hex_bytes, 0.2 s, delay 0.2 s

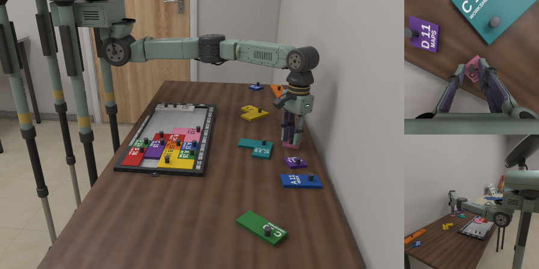R 286 484 962, 0 100 0, -47 0 88, 28. Base. Camera 517, 0 44 90, 100 -1 0

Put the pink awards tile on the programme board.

800800800800800800FFF800800800
